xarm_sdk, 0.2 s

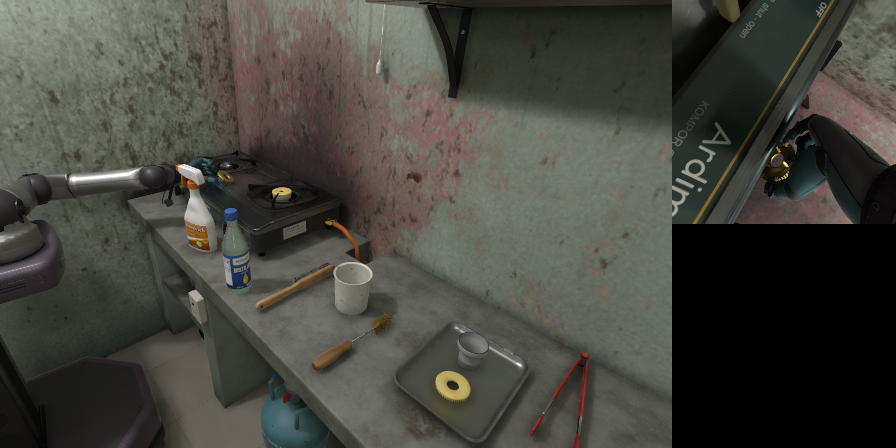R 674 175 150, 86 -49 -14, 50 87 0, 44, tips 16 4 124, 15 81 125, 6 45 63, -10 43 56, -22 41 51. Base. Camera 220 -1069 636, 55 69 -47, 79 -61 3
arm.set_servo_cartesian([673.7, 175.3, 150.0, -179.8, 82.1, 150.3])
arm.set_gripper_position(389)
arm.move_thumb(15.8, 4.0, 124.5)
arm.move_index(15.0, 81.1, 125.3)
arm.move_middle(6.3, 44.8, 63.3)
arm.move_ring(-10.0, 43.4, 55.6)
arm.move_little(-21.8, 41.4, 50.6)
base.move(0.0, 0.0, 0.0)

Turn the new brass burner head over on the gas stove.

arm.set_servo_cartesian([662.8, 181.6, 143.0, -179.5, 78.1, 150.6])
arm.set_gripper_position(378)
arm.move_thumb(15.5, 4.6, 124.5)
arm.move_index(14.8, 80.2, 125.1)
arm.move_ring(-10.1, 43.7, 55.4)
arm.move_little(-21.4, 41.4, 50.5)
base.move(0.1, -0.1, 0.0)
